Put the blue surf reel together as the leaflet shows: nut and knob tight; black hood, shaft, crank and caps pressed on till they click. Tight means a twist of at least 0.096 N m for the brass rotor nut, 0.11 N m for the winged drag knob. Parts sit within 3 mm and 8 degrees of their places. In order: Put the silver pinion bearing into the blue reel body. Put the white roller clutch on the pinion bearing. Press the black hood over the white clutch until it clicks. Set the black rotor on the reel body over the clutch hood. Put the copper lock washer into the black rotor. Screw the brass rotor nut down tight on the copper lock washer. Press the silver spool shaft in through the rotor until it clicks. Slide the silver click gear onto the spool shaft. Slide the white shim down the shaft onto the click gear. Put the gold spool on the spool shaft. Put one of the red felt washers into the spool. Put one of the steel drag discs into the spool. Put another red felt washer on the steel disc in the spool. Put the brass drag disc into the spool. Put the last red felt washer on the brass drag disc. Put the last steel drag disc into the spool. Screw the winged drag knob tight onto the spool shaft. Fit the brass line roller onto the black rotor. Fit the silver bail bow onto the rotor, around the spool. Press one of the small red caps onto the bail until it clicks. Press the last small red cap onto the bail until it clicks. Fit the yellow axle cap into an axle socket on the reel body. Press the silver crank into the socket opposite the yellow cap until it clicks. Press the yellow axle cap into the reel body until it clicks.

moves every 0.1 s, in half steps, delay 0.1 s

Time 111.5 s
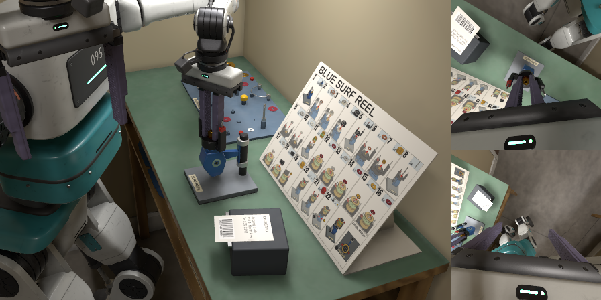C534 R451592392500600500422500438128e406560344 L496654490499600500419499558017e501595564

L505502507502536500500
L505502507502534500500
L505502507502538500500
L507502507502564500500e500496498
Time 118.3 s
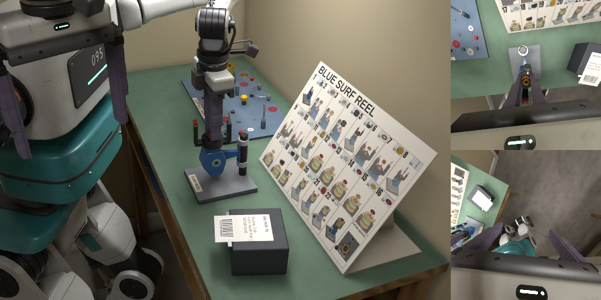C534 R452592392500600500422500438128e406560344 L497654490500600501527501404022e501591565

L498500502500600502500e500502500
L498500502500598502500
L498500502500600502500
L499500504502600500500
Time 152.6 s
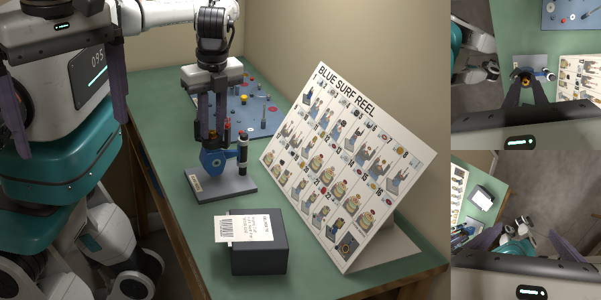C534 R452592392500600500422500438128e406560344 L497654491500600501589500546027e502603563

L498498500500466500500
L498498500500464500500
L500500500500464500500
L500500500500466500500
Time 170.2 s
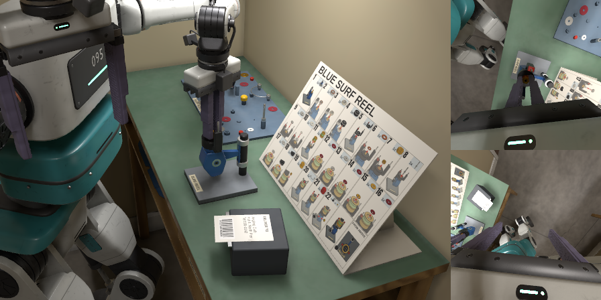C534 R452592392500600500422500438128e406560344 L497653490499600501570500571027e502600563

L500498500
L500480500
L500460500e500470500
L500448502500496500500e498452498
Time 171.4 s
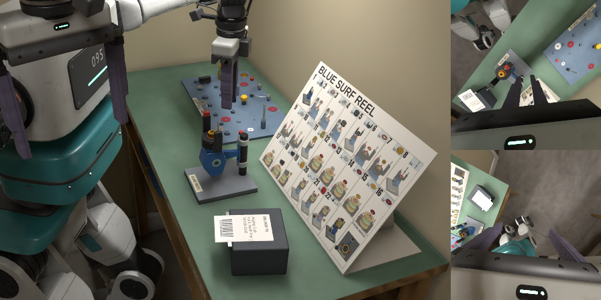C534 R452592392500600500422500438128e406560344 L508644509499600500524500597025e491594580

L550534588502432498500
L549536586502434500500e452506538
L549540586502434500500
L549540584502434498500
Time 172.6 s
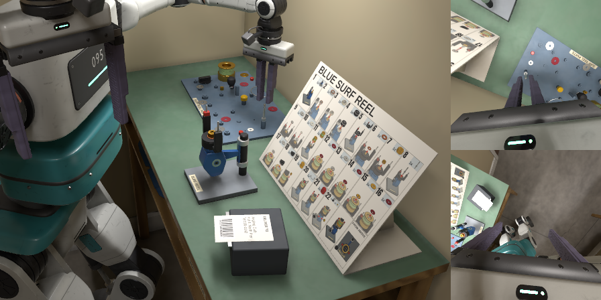C534 R452592392500600500422500438128e406560344 L533665553500600500418500558018e471600596

hold
hold
hold
hold
L500522500
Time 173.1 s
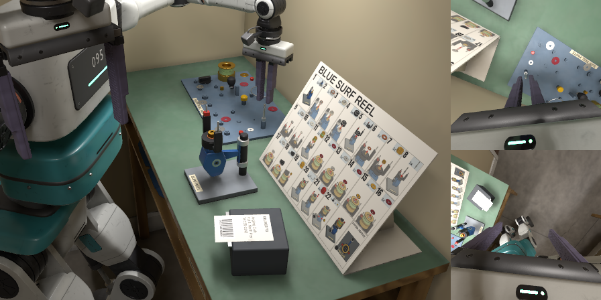C534 R452592392500600500422500438128e406560344 L533665553500600500418500558018e471600596

L502542500500500502500
L502540500
L500528500500500500482
L498514500
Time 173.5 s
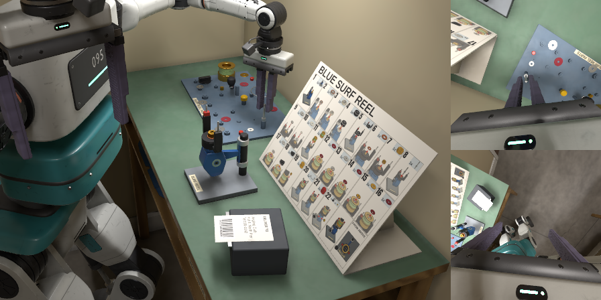C534 R452592392500600500422500438128e406560344 L533672553499600500418499558018e472602596

L500504500
hold
hold
hold
L500496500
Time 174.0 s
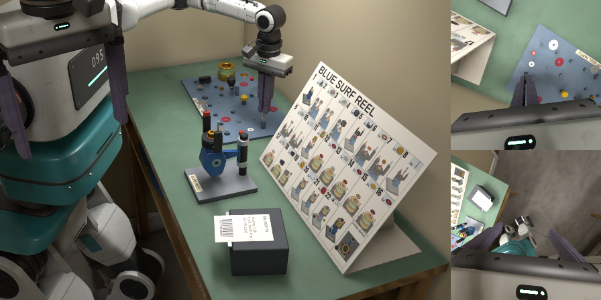C534 R452592392500600500422500438128e406560344 L533674553500600500418500558004e472602596

L500480500
L500458498500498498500
L497440493500488500500
L491430485500476500500
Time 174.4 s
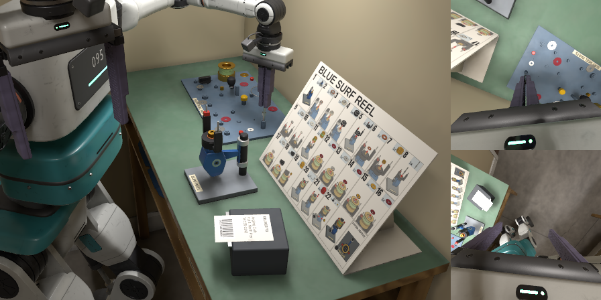C534 R452592392500600500422500438128e406560344 L532665552500600500416500554004e471601596

L481432463500464500500e509482496
Re500496500 L469440443500456502500e517480491
L460452428500452502500
L454462421498450502500
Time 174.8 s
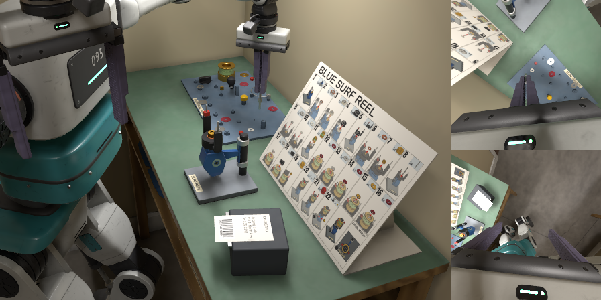C534 R452592392500600500422500438128e406560344 L526652541501600500403501525004e475597594

L451466418498448500500
L451468416498448500500
L453468415498448502500
L453470415498448502500e547474456
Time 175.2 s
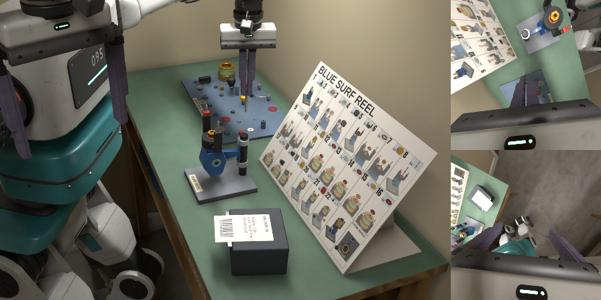C534 R451592392500600500422500438128e406560344 L516645525501600500400501490004e480596590

L453468415500448502500
L451468418498448502500
L454472419498450500500
L457476423498452500500
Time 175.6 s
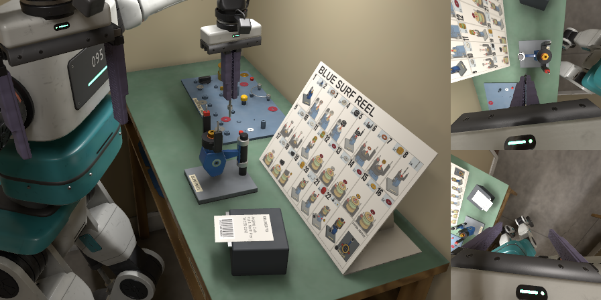C534 R452591392500600500422500438128e406560344 L506638506501600500412501453004e491590579

L460484432498460502500
L469492445498468502500
L478502461498476500500
L487508476498484500500
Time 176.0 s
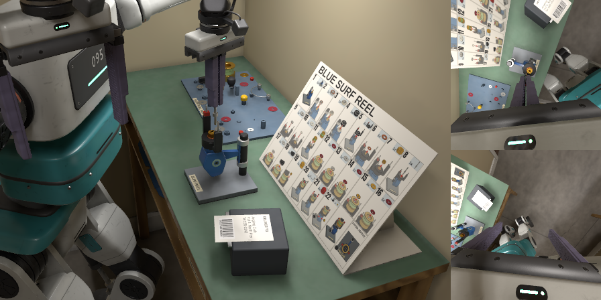C534 R452592392500600500422500438128e406560344 L497635491500600500430501428004e500584565

L494506489
hold
hold
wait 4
L500502500500498500500
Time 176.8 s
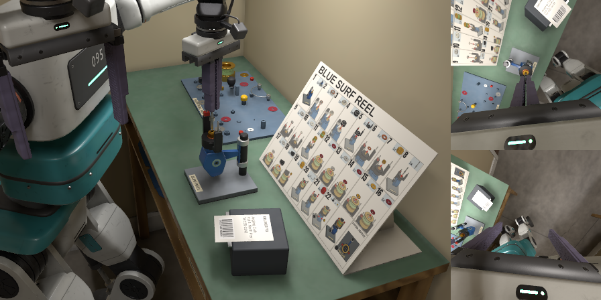C534 R452592392500600500422500438128e406560344 L497636490500600500432500426004e500584564

L500506500
L500508500
L500510500502500500500
L500510500
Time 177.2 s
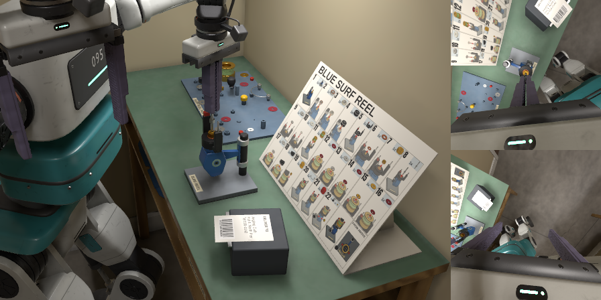C534 R452592392500600500422500438128e406560344 L497637490500600500433500426004e500585564

L500510500
L500512500e498500502
L500512500e499500504
L500510500e499502504
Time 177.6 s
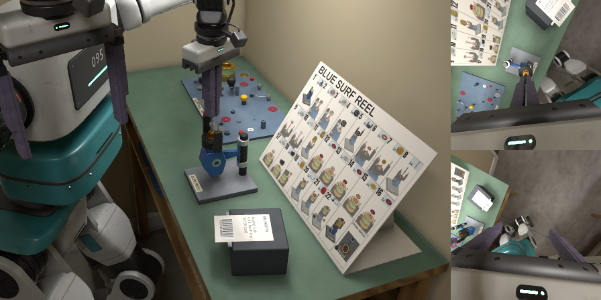C534 R452591392500600500422500438128e406560344 L497640490500600501433501426004e500585564

L500510500
L500510500
L500510500
L500508500
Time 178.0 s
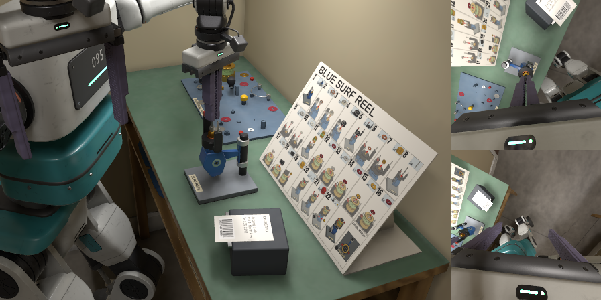C534 R452592392500600500422500438128e406560344 L497643490500600501433501426004e501586564

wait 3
L500506500
L500512500
L500518500
L500522500
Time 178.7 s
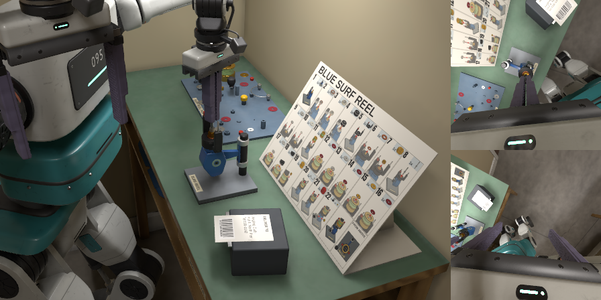C534 R451591392500600500422500438128e406560344 L497643490500600501433501426004e500587564

hold
L500520500
L500512500
L500504500
L500502500
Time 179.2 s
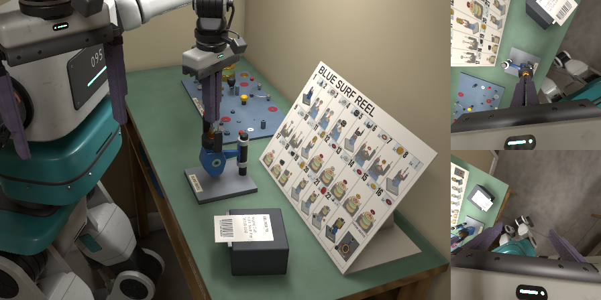C534 R451592392500600500422500438128e406560344 L497643490500600500433500426004e500587564

hold
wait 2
L500502500500500500510
L500502500500500500509
hold
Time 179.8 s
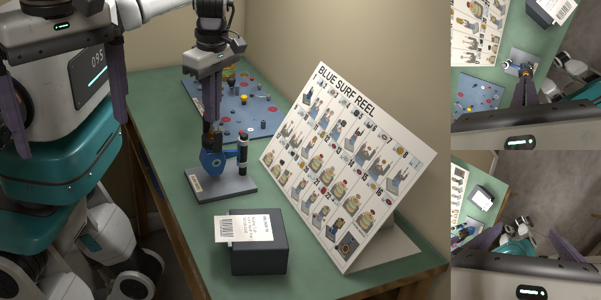C534 R451591392500600500422500438128e406560344 L497643490500600500433500426004e500587564

hold
hold
hold
L500488500
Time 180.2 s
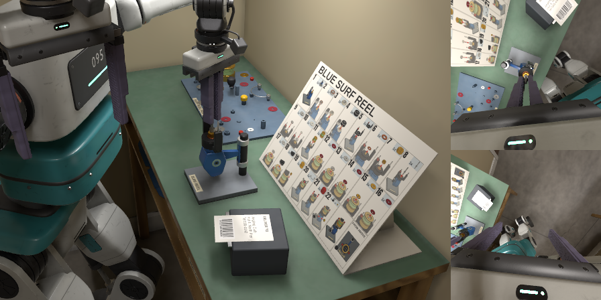C534 R452592392500600500422500438128e406560344 L497644490500600500433500426013e500587564

L500466500500502500500
L500446508
L498436523500504500500
L496444544500506500500
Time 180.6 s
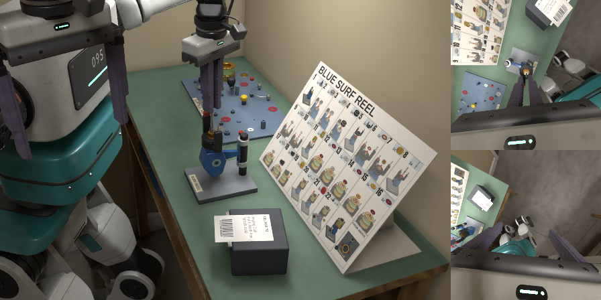C534 R452592392500600500422500438128e406560344 L496633492500600500432500427013e499583565

L494464564502506500500
L491488581502504500500
L492508593500506502500
L490522598500506502500e427532585
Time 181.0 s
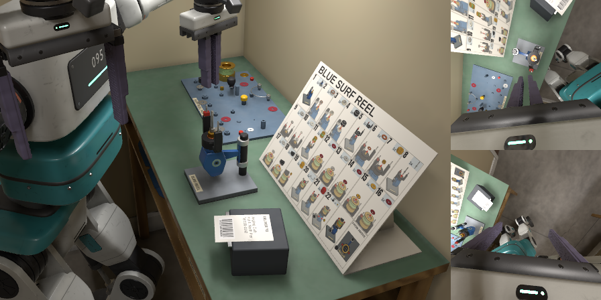C534 R452592392500600500422500438128e406560344 L495629510500600500428500430013e489585581

L490532598502506500500e416532581
L490536596502506500521e408534573
L492538593502506502500
L492540593502506500500
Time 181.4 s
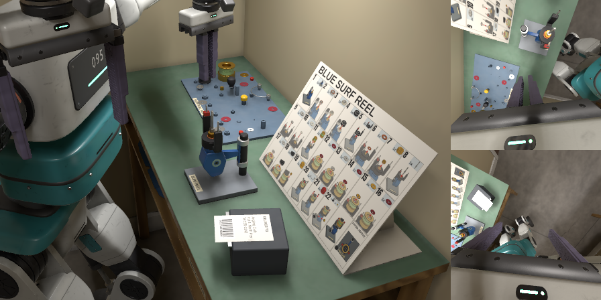C534 R452592392500600500422500438128e406560344 L493637531500600500425500434013e468593598

L492544593502506500500
L491544591502506500500
L491544589500506500500
L491544591500506500500
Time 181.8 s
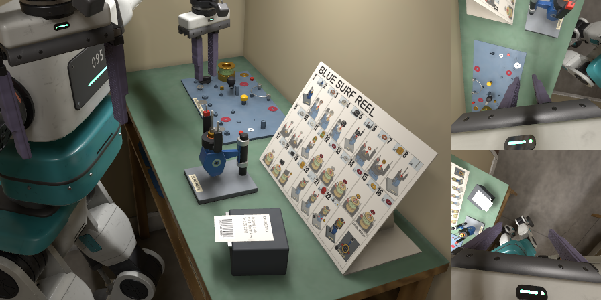C534 R452592392500600500422500438128e406560344 L491647552500600500422500437034e442599606

L493544591502508500500
Re500498500 L491546591502508500500e418508498
L491546591502506500500e426510494
L493546589502506498500
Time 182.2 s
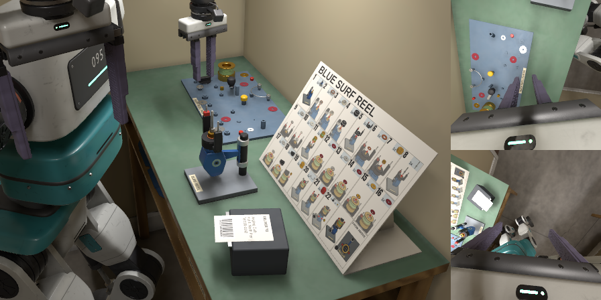C534 R452591392500600500422500438128e406560344 L489656570499600499419499441034e427600606

L493546589502506500500
L491546591502506500500
L493546589502506500500e468502492
L492548587502506500500e478506494
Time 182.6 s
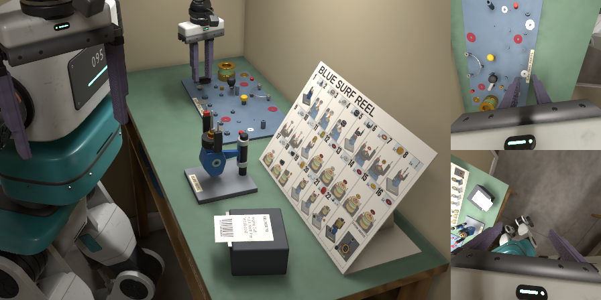C534 R452592392500600500422500438128e406560344 L487668593499600500416499445034e413600604

L494548585502506498500e483502495
L494544574500506498500e493504497
L495540560502504500500
L498534541502504500500
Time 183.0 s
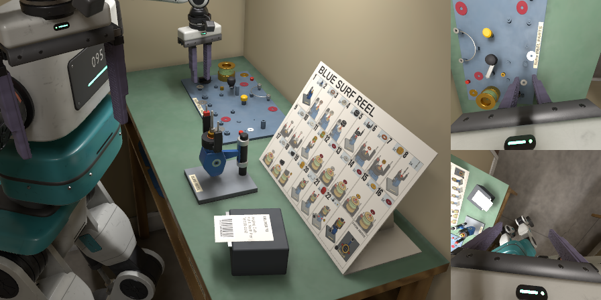C534 R451591392500600500422500438128e406560344 L486677608500600499414500448034e411601604

L498528523
L500518510
hold
hold
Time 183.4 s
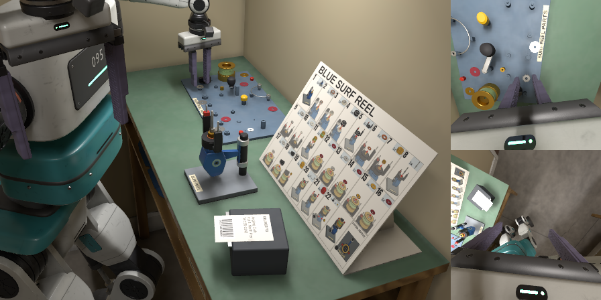C534 R452592392500600500422500438128e406560344 L486682613500600500414500450034e412601604

hold
hold
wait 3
L498506500500494500500
L498512498500488500500
